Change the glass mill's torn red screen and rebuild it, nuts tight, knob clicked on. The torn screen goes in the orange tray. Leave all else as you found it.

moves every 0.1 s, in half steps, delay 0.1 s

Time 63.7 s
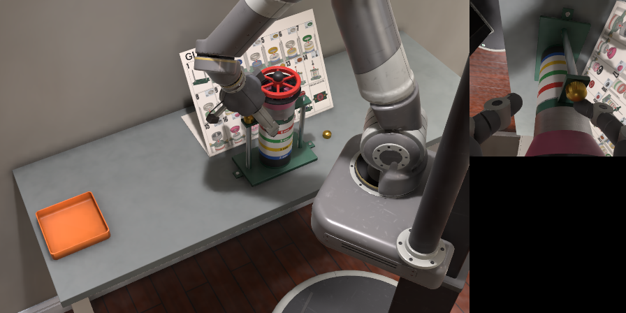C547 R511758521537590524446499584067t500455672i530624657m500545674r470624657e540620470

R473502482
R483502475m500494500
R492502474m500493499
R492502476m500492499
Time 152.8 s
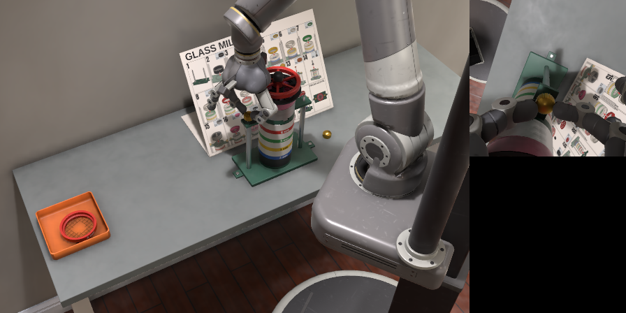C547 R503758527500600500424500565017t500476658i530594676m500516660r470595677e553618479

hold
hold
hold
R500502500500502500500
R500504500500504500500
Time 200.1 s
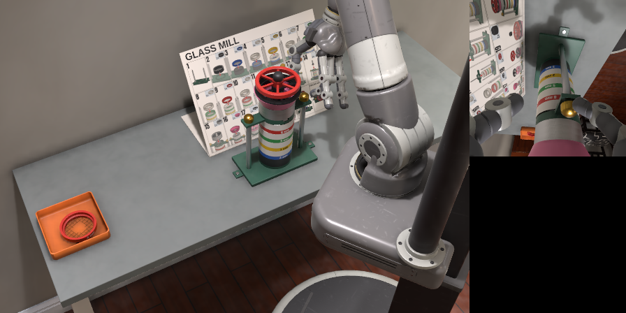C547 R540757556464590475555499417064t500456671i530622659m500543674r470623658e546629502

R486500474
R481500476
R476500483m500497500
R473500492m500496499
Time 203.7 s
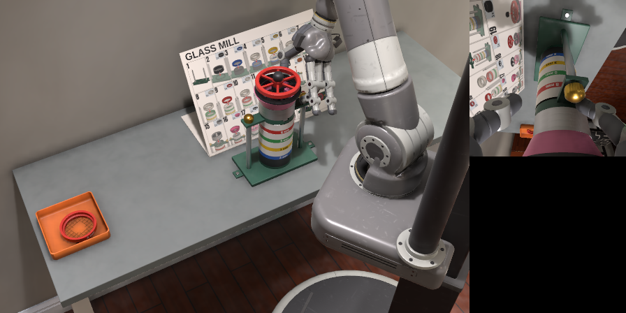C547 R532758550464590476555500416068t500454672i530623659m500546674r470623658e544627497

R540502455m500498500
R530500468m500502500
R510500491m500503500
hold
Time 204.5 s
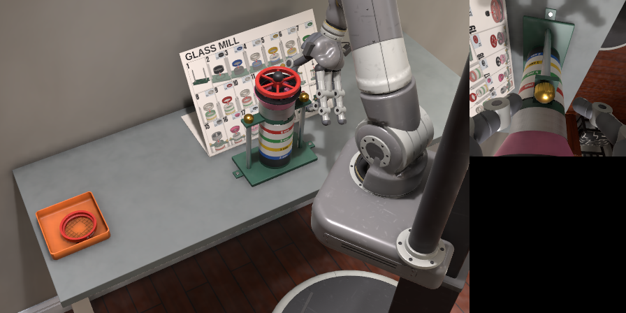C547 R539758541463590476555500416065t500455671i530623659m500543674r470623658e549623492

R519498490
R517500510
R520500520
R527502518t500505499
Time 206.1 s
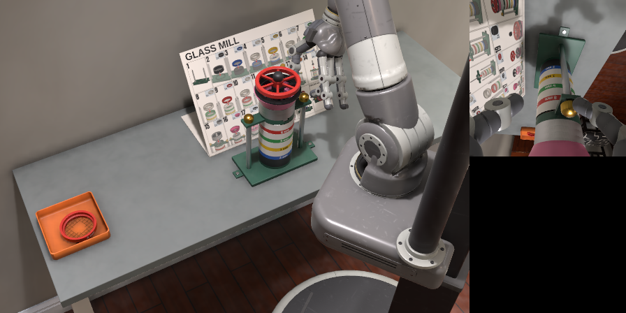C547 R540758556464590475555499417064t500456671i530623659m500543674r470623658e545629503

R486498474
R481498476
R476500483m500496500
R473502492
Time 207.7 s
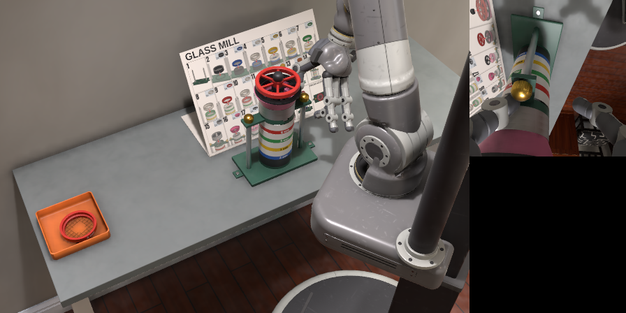C547 R542758537463590476555501417069t500451672i530623659m500543674r470623658e552621490

R530502511t500506499
R530502498t500508499
R529502489t500510499
R527502490
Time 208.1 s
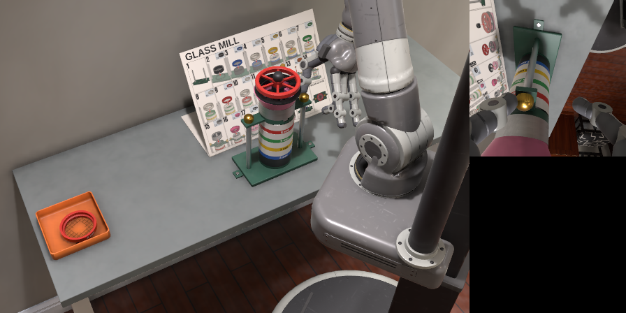C547 R548758540463590477555501416072t500448672i530623659m500543674r470623658e553622493

R517502500t500512498
R485500535t500509498
R457498572t500503499
R448500581t500497501
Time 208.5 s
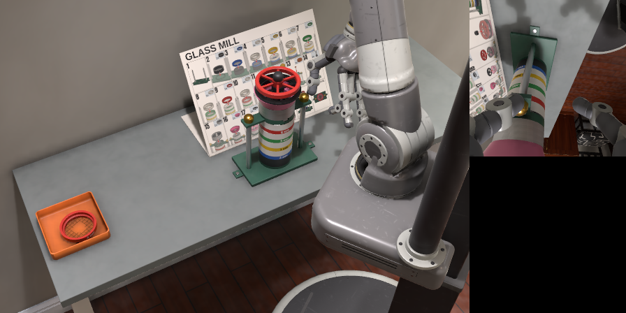C547 R550758542463590476555501416061t500459671i530623659m500543674r470623658e552624496

R452500568t500495501
R466498535
R476498502
R485500482
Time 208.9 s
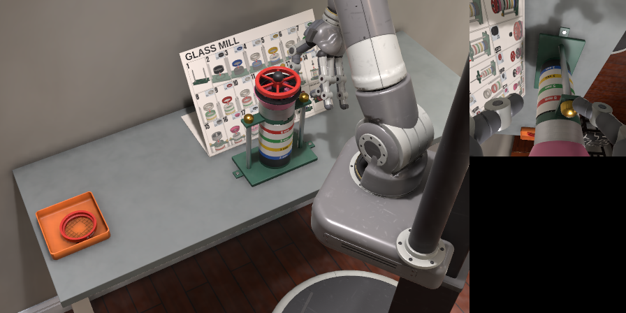C547 R540758556464590475555499417064t500456671i530623659m500543674r470623658e545629503

R485500476
R482500479
R476500483m500496499
R474500491
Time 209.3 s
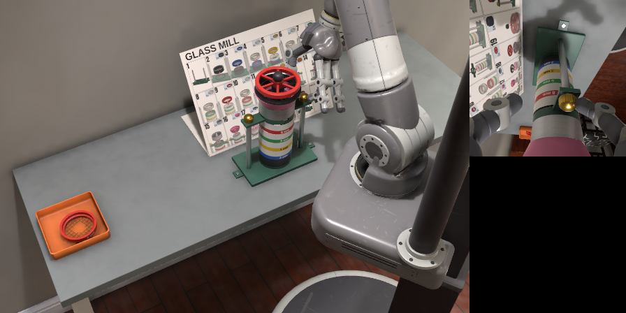C547 R538758552464590476555500417069t500455671i530623659m500547674r470623658e545627499

R473502497m500493499
R479502494
R490500488m500492500
R517500470m500493500
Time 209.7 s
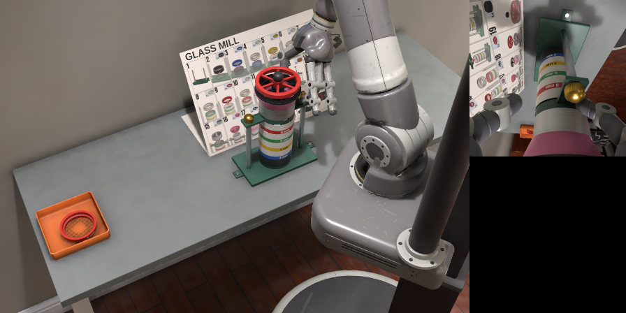C547 R532758550464590476555500416068t500455671i530623659m500546673r470623658e544627497

R540502455m500499500
R531500467m500502500
Rm500503500
hold
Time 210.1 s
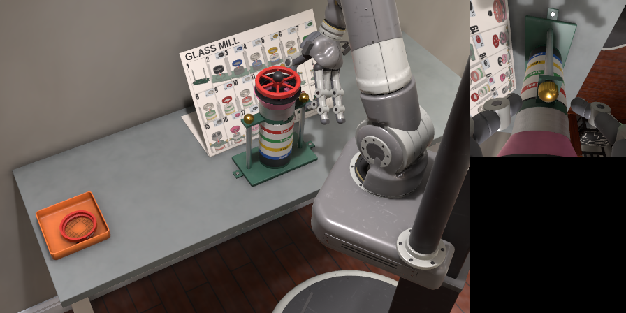C547 R538758543463590477555501416062t500455671i530623659m500541673r470623658e548624493

hold
R514502473m500501500
R524502449
R522500461
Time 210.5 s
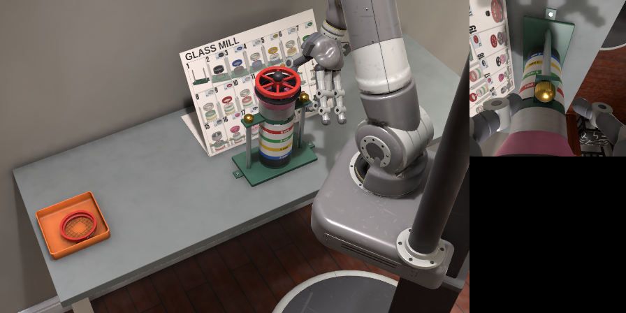C547 R539758541463590476555500416064t500455671i530623659m500543673r470623658e549623492

R517500489
R517502512
R522500521
R527502518
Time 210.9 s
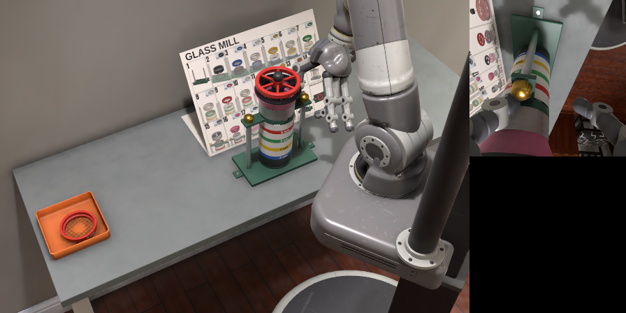C547 R542758537463590476555501417068t500452672i530623659m500543673r470623658e551622490

R532502511t500505500
R532502499t500507499
R529502489t500509499
R525502490t500510499
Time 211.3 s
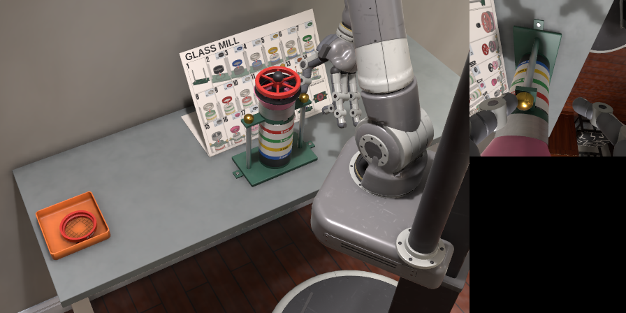C547 R548758540463590477555501416071t500449672i530623659m500543673r470623658e552622493

R516502502t500510499
R487502538t500509499
R457500572t500503500
R448500581t500498500
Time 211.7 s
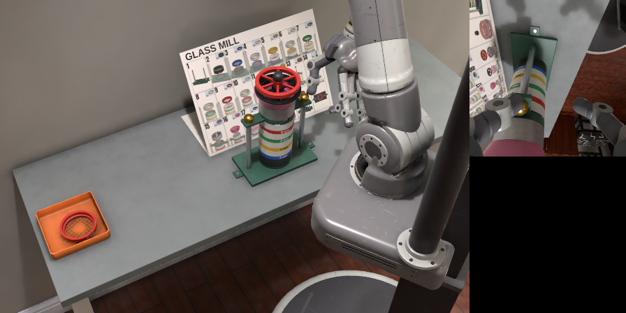C547 R550758542463590477555501416062t500458671i530623658m500543673r470623658e551624496

R452498568t500496501
R467498533
R478500501
R485498482t500498500
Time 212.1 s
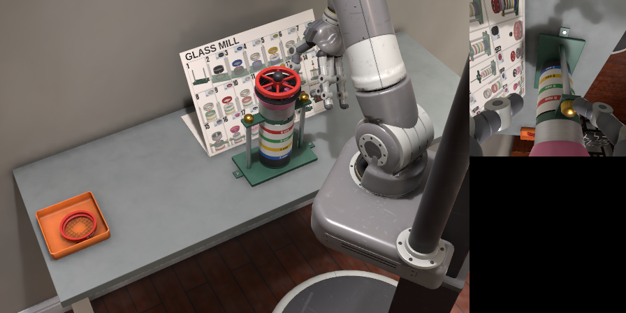C547 R540758556464590475555499417064t500456671i530623658m500543673r470623658e544629503

R485498476t500499500
R482500479
R476502483m500498501
R474502491
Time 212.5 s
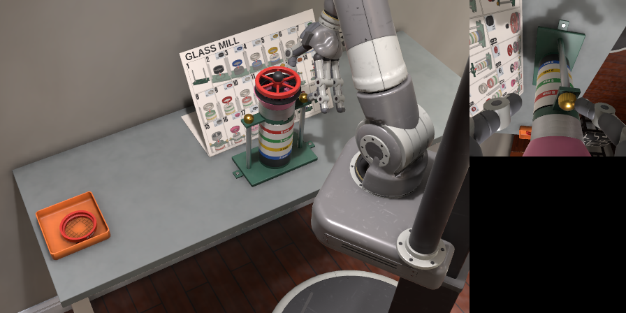C547 R538758552464590476555500417068t500454672i530623658m500546673r470623658e544627499

R473502497m500495501
R480500495m500493500
R491500488m500493500
R518502468m500494500
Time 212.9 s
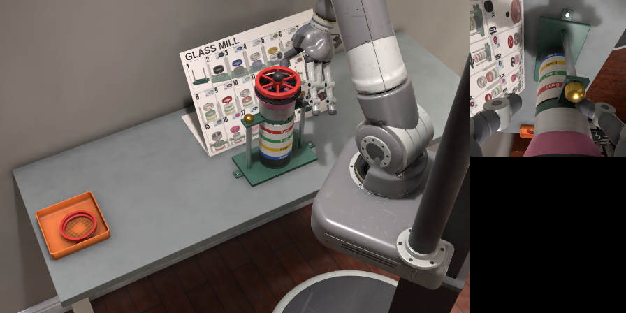C547 R532758550464590476555500416068t500454672i530623658m500546674r470623658e543627497

R543502452m500499500
R544500441m500502500
R531500443
R521502465
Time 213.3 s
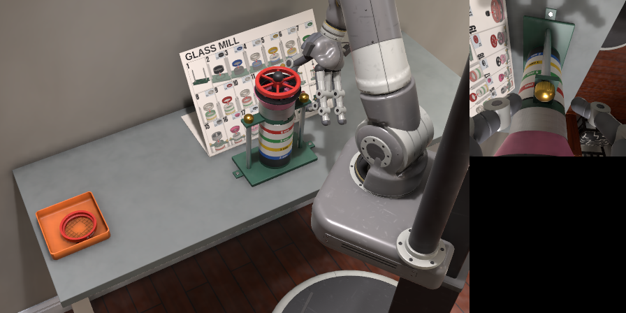C547 R539758541463590476555500416063t500455671i530623658m500541674r470623658e548623492

R518500492
R517500510
R520502520e502508518
R527502518t500503499
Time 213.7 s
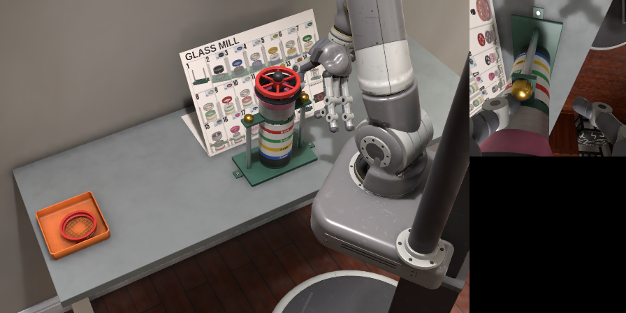C547 R542758537463590476555501417068t500452672i530623658m500543674r470623658e551622490

R534502512t500505499
R532502499t500507499
R529502489t500509499
R527502490t500510499
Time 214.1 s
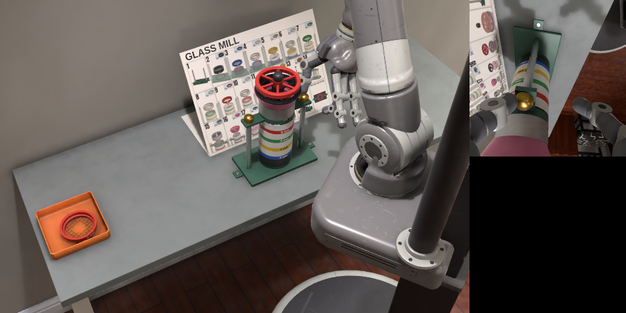C547 R548758540463590477555501417071t500448672i530623658m500543674r470623658e553622493

R516502502t500511499
R487502538t500509499
R461500567t500505499
R467500550t500498500
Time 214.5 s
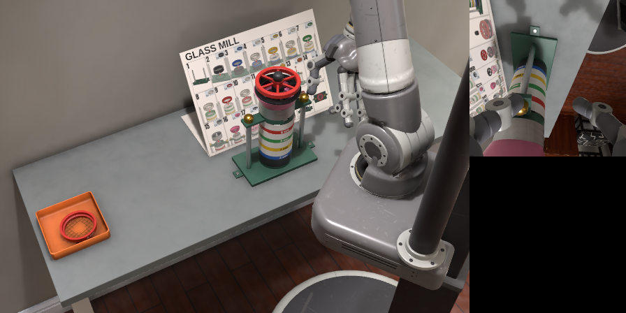C547 R550758542463590476555501416062t500458671i530623658m500543674r470623658e552624495

R488500515t500495501
hold
hold
R494500498501494498500t500501497i500501498m500497494r500501499
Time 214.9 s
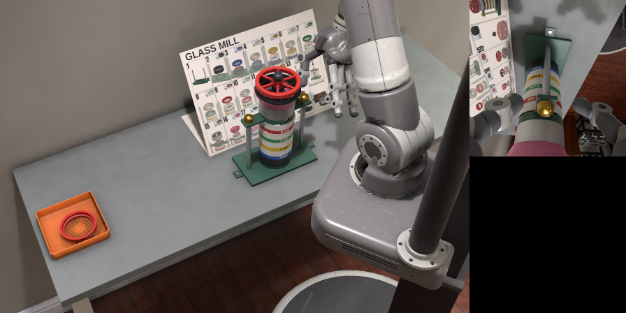C547 R546758548463590476555500416064t500456671i530623658m500543674r470623658e548626499

R489500494503486499500t500508491m500489486
R484500490503482497500t500512487m500489487
R483502488501482496500t500510489m500490492r500502498
R484504490503482497500m500497497
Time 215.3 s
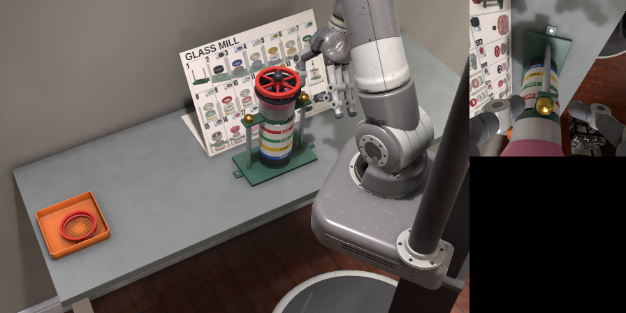C547 R544758547467591474562500422048t500462665i530620661m500533662r470623659e548626497

R487506493504482495500t500503497m500495499
R490508492504484495500t500502500m500497500
R490510492506484496500t500494506m500498500
R491510495506486496500t500503501i500503497m500499500r500504497
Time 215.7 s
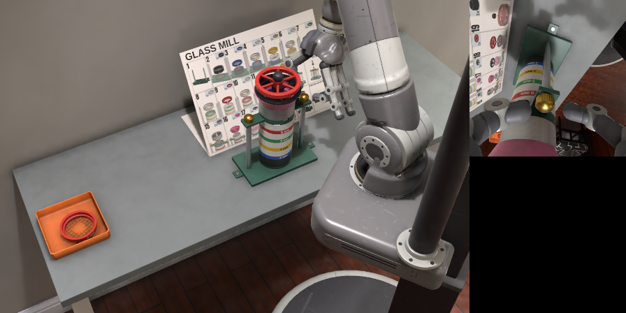C547 R541760545474592472572500431036t500469656i530619662m500528660r470622659e546626496

R493508495504488495500t500503500
R496504499i500503497r500502498
R498500499i500507494
hold
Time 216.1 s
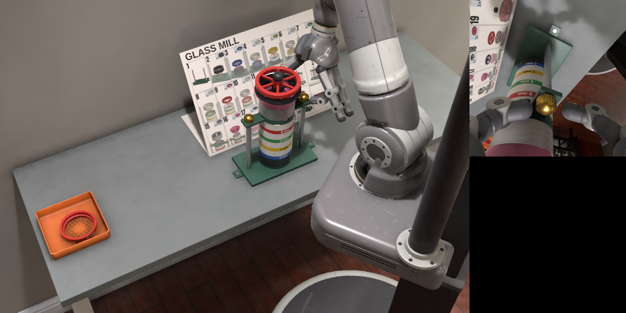C547 R540761544479594473578500437034t500470658i530617663m500527660r470625657e544626495

hold
Rt500503500m500496500
Rt500504500m500495500
Rt500504500
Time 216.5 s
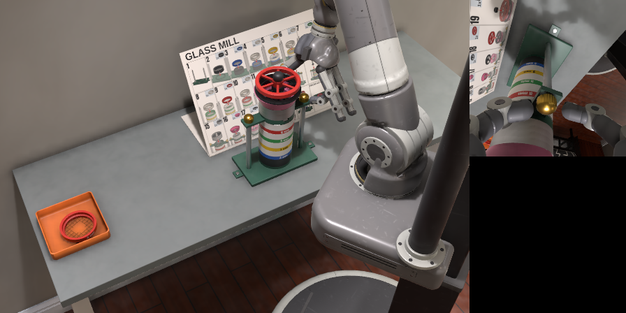C547 R540761544479594473578500437032t500471658i530624658m500526660r470625657e544626494

Rt500504500m500495500
Rt500503500m500495500
Rt500503499m500495500
Rt500498499m500499500
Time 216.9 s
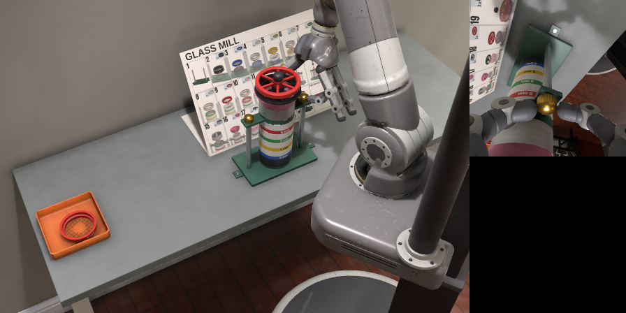C547 R540761544479594473578500437022t500475658i530624657m500520660r470625657e544626494

Rt500507496i500498501m500488494r500497503
Rt500516491i500495504m500475484r500493506
Rt500522487i500492507m500467476r500493506
Ri500492506r500492506
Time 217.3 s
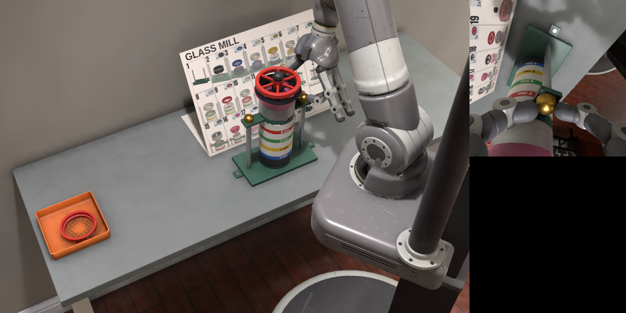C547 R540761544479594473578500437018t500477657i530618663m500518659r470621660e544626494

Rt500523487i500494504m500466476r500492506
R500500500500502500500i500495504r500492506
R500500500500514500500i500493505r500492505
R500502500500528500500i500492505m500465475r500492505
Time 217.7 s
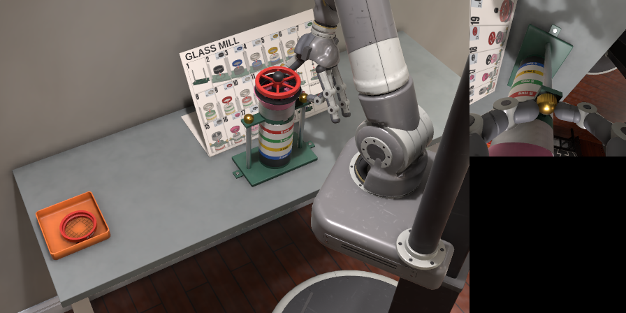C547 R540761544478594474576500435017t500478657i530611668m500518660r470612667e544625494

R501502498500534500500i500497502r500492505
R501502498500534500500r500492505
R501502498500534500500i500499500r500493504
R500502500500536500500i500499500r500496502
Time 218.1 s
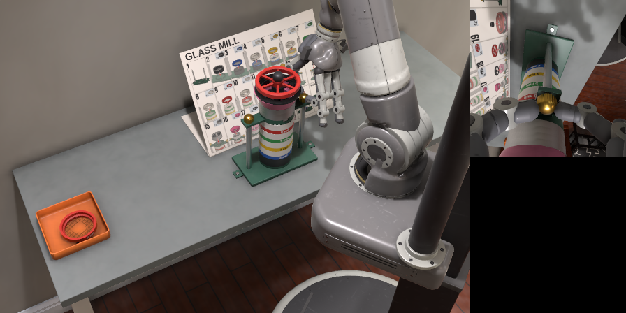C547 R540761544472594480558500419017t500478658i530606671m500518660r470602673e546624492

R500502500500536500500
R500502500498534499500i500496502r500498501
R500502500498536499500
R500502500500536500500i500494503r500498501
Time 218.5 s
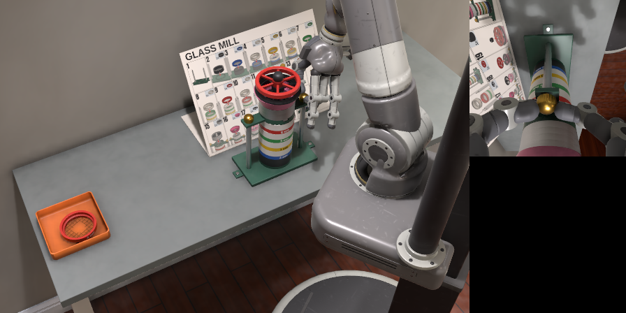C547 R539761544468594488535500406017t500478658i530603673m500518660r470599675e547623489

R500502500500536500500
R498502499500534500500
R498502499500522500500i500497501r500499500
hold
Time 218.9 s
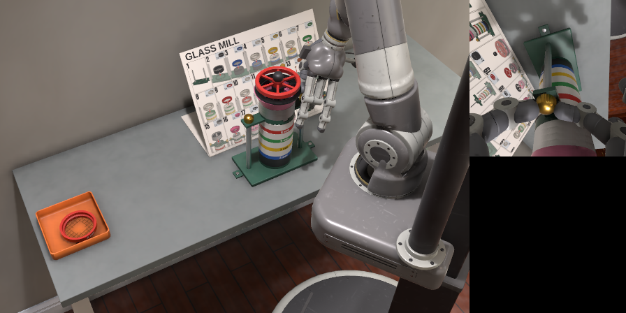C547 R539761544466594497511501401016t500478658i530598675m500517660r470597676e549621485

Ri500497501r500499500
Ri500498501r500498501
Rt500517490m500473483
R500502500498502499500t500506497i500501500m500490495r500499500
Rt500499500m500500501r500501499
Rt500498500m500502500
